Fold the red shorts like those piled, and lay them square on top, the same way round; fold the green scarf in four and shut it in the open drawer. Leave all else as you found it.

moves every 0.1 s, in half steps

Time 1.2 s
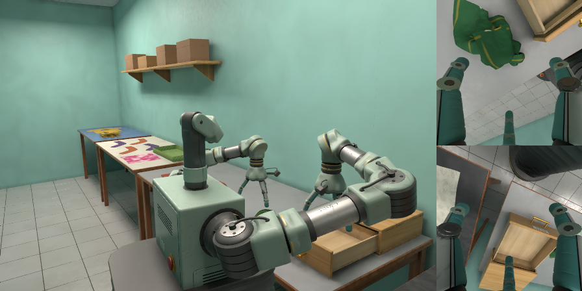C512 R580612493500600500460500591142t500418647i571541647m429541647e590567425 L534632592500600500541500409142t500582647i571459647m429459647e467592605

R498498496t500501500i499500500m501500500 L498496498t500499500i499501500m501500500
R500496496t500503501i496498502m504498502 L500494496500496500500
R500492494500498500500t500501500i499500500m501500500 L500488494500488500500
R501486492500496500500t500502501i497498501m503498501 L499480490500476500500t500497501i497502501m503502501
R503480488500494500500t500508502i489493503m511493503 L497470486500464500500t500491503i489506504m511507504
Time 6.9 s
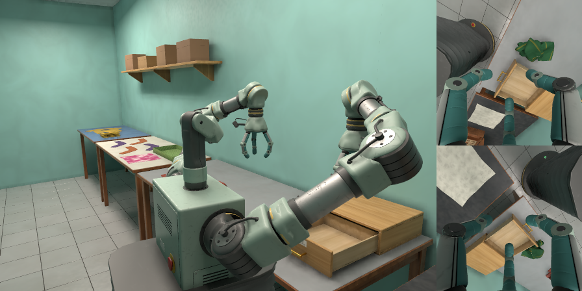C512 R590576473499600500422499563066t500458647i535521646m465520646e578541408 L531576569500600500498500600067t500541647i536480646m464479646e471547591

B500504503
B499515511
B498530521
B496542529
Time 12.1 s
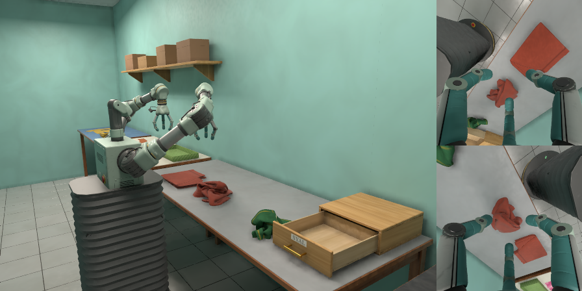C512 R476576676500600500415500552066t500458647i535521646m465520646e472541610 L406576764500600500485500599067t500541647i536480646m464480646e344547779

hold
hold
R496514500500502500500 L505514492
R496534504500506500500t500501500i499499500m501500500 L517532483500502500500t500499500i499500500m501500500
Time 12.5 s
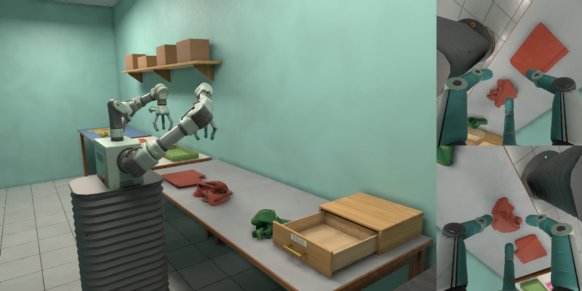C512 R476577677500600500415500552066t500458647i535521646m465520646e473542610 L406577764500600500485500599067t500541647i536480646m464480646e343547779

R497562508500510500500 L532560473500504500500
R497586514500512500500 L544582467500506500500
R495600516500514500500t500501500 L551598462500506500500
R493608519500516500500 L553604458500506500500t500499500
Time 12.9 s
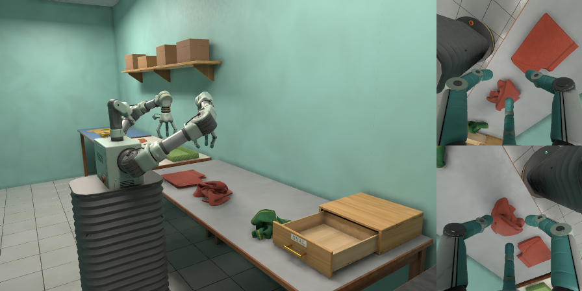C512 R475590679500600500418500558064t500459647i535520646m465520646e477549612 L412590760500600500488500599065t500540647i535480646m465479646e350554782

R493608519502516500500t500505499i495497499m505497499 L553606456500506500500t500495499i495503499m505503499
R493608519502516500500t500501500i499500500m501499500 L553606456500508498500t500499500i498501500m502501500
R493608519502516500500t500504499i495497499m505497499 L553606456500508498500t500496499i496503499m504503499
R493610519500516500500t500499501i501501501m499500501 L555608458500508498500t500501501i500500501m499500501
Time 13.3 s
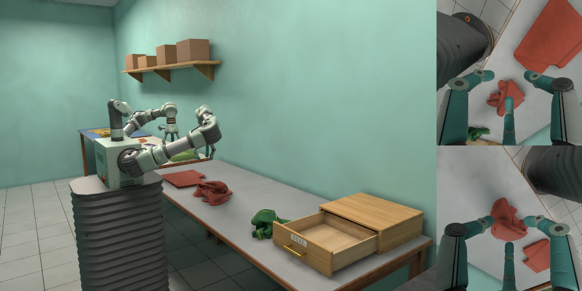C512 R475607683500600500424500565057t500463646i531518646m468518646e483561614 L421606753500600500491500600058t500537646i532482646m468481646e360564785

R491610519500516500500 L555608458t500501500
R491610519500516500500t500499501i502501501 L555608458500506500500m499499501
R491610519500516500500 L553606458500506500500
R493606519500516500500 L553604458500508500500
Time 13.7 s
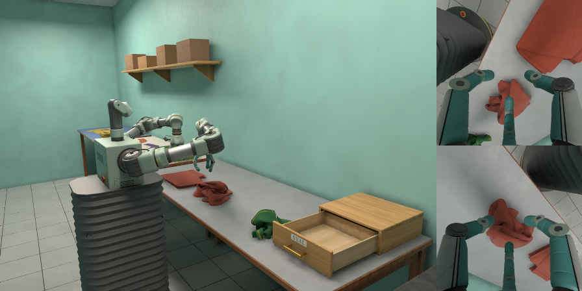C512 R474624686500600500430500571060t500462647i533519647m467519647e486573617 L430623747500600500495500600061t500539646i533481647m467481647e370573785

R493592517500514500500 L545590462t500499500
R493574513500510500500 L536572469
R495546508 L521546480500502498500
hold
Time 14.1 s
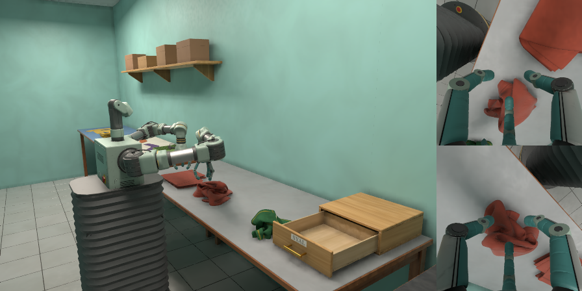C512 R473635688500600499433500575060t500462647i533519647m467519647e487582619 L435634743500600500497500600060t500538646i533481647m467481647e378581783

hold
L500500498
hold
hold
hold
